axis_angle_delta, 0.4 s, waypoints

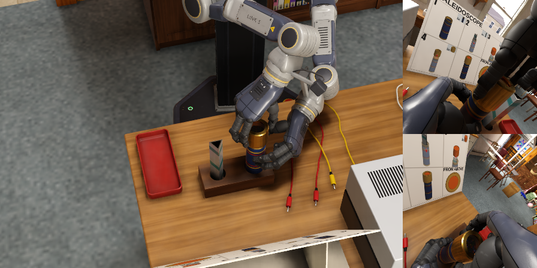R 581 -14 171, 0 1 -100, 53 -85 -1, 61, tips 15 9 125, 24 84 125, 6 85 125, -10 40 66, -21 39 59. L 580 -13 97, 17 -91 -37, -98 -18 0, 36, tips 15 -21 124, 23 -71 125, 6 -72 125, -10 -43 56, -22 -42 51. Base. Camera 1470 -126 1311, -62 -1 -79, 4 100 -4

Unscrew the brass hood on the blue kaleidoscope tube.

right position: -0.1 0.1 0.0; rotation: -0.04 0.01 -1.00 16.1; thumb: 0.0 -0.1 0.0; ring: 0.0 0.0 -0.1; little: 0.1 0.0 -0.1
left position: 0.0 0.0 0.0; gripper: 2.1; thumb: 0.3 -3.5 -1.2; index: -0.1 1.8 -0.5; middle: -0.1 1.9 -0.7; ring: 0.0 0.1 0.0; little: 0.0 0.0 0.0
base: 0.0 0.0 0.0
